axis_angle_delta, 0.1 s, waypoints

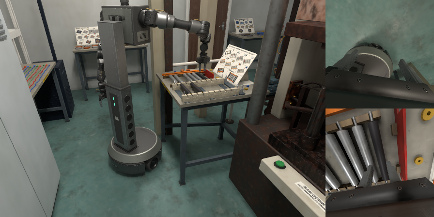R 522 -443 947, -1 0 -100, 82 -57 -1, 36. L -20 385 561, 0 0 -100, 98 17 0, 110. Base. Camera -1109 -1338 1549, 67 57 -48, 64 -77 -2

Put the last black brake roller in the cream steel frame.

right position: 0.8 0.3 -0.3; rotation: -0.67 -0.55 0.50 0.7
left position: 0.0 0.0 0.0; rotation: 0.08 -0.10 -0.99 0.6
base: 0.0 0.0 0.0
